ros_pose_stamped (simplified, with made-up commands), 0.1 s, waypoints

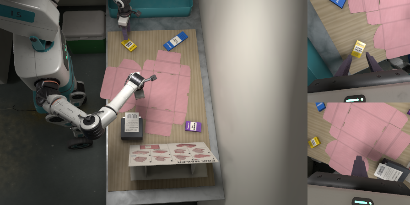R 479 -202 164, 7 21 -98, 1 -98 -21, 0. L 481 192 126, 1 -13 -99, -40 -91 12, 57. Base. Camera 380 -797 1616, 11 33 -94, 98 -20 4
right_pose: {position: {x: 0.4785, y: -0.2023, z: 0.1644}, orientation: {x: -0.994, y: -0.003, z: -0.035, w: 0.104}}
right_gripper: {position: 0.0000}
left_pose: {position: {x: 0.4813, y: 0.1924, z: 0.1260}, orientation: {x: 0.977, y: -0.204, z: 0.018, w: 0.064}}
left_gripper: {position: 0.0567}
base: {forward: 0.0000, left: 0.0000, turn_left: 0.000}

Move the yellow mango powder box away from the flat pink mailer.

right_pose: {position: {x: 0.4788, y: -0.2025, z: 0.1642}, orientation: {x: -0.994, y: -0.007, z: -0.035, w: 0.106}}
left_pose: {position: {x: 0.4843, y: 0.1834, z: 0.0877}, orientation: {x: 0.917, y: -0.399, z: 0.003, w: 0.017}}
left_gripper: {position: 0.0861}
